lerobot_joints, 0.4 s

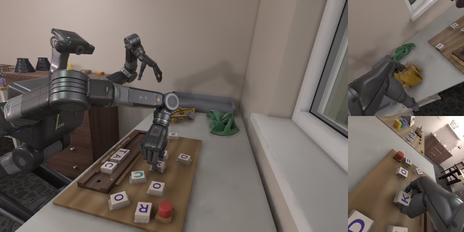R joints 134 10 -124 67 104 -106 143, 619 -171 33, 0 0 -100, -15 -99 0, 17, tips 15 23 124, 18 68 125, 7 44 71, -10 40 63, -21 39 58. L joints 140 69 -66 114 96 -108 46, 427 318 242, 0 0 -100, -100 0 0, 96, tips 15 12 123, 21 -106 124, 4 -106 125, -13 -107 122, -28 -104 102. Torso joints 100. Base. Camera 757 -692 412, -16 93 -34, 98 19 6
{"right_j1.pos": 133.8, "right_j2.pos": 10.2, "right_j3.pos": -123.6, "right_j4.pos": 66.8, "right_j5.pos": 103.7, "right_j6.pos": -106.5, "right_j7.pos": 142.9, "right_grip.pos": 18, "right_thumb_x.pos": 15.1, "right_thumb_y.pos": 23.3, "right_thumb_z.pos": 124.0, "right_index_x.pos": 17.9, "right_index_y.pos": 67.6, "right_index_z.pos": 125.3, "right_middle_x.pos": 6.7, "right_middle_y.pos": 43.8, "right_middle_z.pos": 71.4, "right_ring_x.pos": -9.9, "right_ring_y.pos": 40.0, "right_ring_z.pos": 63.4, "right_little_x.pos": -21.1, "right_little_y.pos": 39.3, "right_little_z.pos": 57.6, "left_j1.pos": 139.8, "left_j2.pos": 69.0, "left_j3.pos": -66.1, "left_j4.pos": 114.1, "left_j5.pos": 96.3, "left_j6.pos": -108.3, "left_j7.pos": 45.8, "left_grip.pos": 100, "left_thumb_x.pos": 15.1, "left_thumb_y.pos": 12.0, "left_thumb_z.pos": 123.1, "left_index_x.pos": 21.1, "left_index_y.pos": -105.7, "left_index_z.pos": 124.2, "left_middle_x.pos": 4.0, "left_middle_y.pos": -106.2, "left_middle_z.pos": 125.3, "left_ring_x.pos": -12.5, "left_ring_y.pos": -106.9, "left_ring_z.pos": 121.5, "left_little_x.pos": -28.1, "left_little_y.pos": -104.4, "left_little_z.pos": 102.2, "t1.pos": 99.8, "forward.pos": 0.0, "left.pos": 0.0, "turn_left.pos": 0.0}

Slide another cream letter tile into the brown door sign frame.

{"right_j1.pos": 141.8, "right_j2.pos": 16.6, "right_j3.pos": -123.9, "right_j4.pos": 77.8, "right_j5.pos": 105.8, "right_j6.pos": -107.9, "right_j7.pos": 143.7, "right_grip.pos": 2, "right_thumb_x.pos": 22.5, "right_thumb_y.pos": 60.7, "right_thumb_z.pos": 108.7, "right_index_x.pos": 21.5, "right_index_y.pos": 29.3, "right_index_z.pos": 107.1, "right_middle_x.pos": 6.7, "right_middle_y.pos": 43.9, "right_middle_z.pos": 66.3, "right_ring_x.pos": -9.8, "right_ring_y.pos": 40.0, "right_ring_z.pos": 58.6, "right_little_x.pos": -20.1, "right_little_y.pos": 40.3, "right_little_z.pos": 54.6, "left_j1.pos": 140.0, "left_j2.pos": 68.8, "left_j3.pos": -66.0, "left_j4.pos": 114.0, "left_j5.pos": 96.4, "left_j6.pos": -108.5, "left_j7.pos": 45.9, "left_grip.pos": 100, "left_thumb_x.pos": 15.1, "left_thumb_y.pos": 12.0, "left_thumb_z.pos": 123.1, "left_index_x.pos": 21.1, "left_index_y.pos": -105.7, "left_index_z.pos": 124.2, "left_middle_x.pos": 4.0, "left_middle_y.pos": -106.2, "left_middle_z.pos": 125.3, "left_ring_x.pos": -12.5, "left_ring_y.pos": -106.9, "left_ring_z.pos": 121.5, "left_little_x.pos": -28.1, "left_little_y.pos": -104.4, "left_little_z.pos": 102.2, "t1.pos": 99.0, "forward.pos": -0.1, "left.pos": 0.0, "turn_left.pos": 0.0}
